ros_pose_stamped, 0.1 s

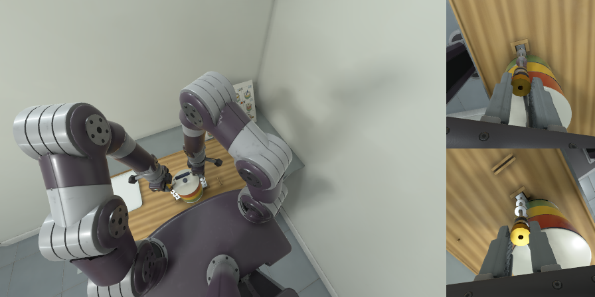R 314 -71 201, 1 0 -100, -90 44 0, 25. L 319 96 202, -1 -1 -100, 90 -43 -1, 24. Base. Camera 3 -31 885, 47 -24 -85, -45 -89 0
right_pose: {position: {x: 0.3138, y: -0.0708, z: 0.2010}, orientation: {x: -0.530, y: 0.848, z: 0.000, w: 0.003}}
right_gripper: {position: 0.0249}
left_pose: {position: {x: 0.3193, y: 0.0961, z: 0.2019}, orientation: {x: 0.847, y: 0.532, z: -0.005, w: 0.000}}
left_gripper: {position: 0.0244}
base: {forward: 0.0000, left: 0.0000, turn_left: 0.000}

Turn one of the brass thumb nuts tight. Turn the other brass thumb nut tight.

right_pose: {position: {x: 0.3150, y: -0.0707, z: 0.2023}, orientation: {x: -0.421, y: 0.907, z: 0.000, w: 0.002}}
right_gripper: {position: 0.0399}
left_pose: {position: {x: 0.3188, y: 0.0959, z: 0.2021}, orientation: {x: 0.906, y: 0.424, z: -0.003, w: 0.003}}
left_gripper: {position: 0.0344}
base: {forward: 0.0000, left: 0.0001, turn_left: 0.000}
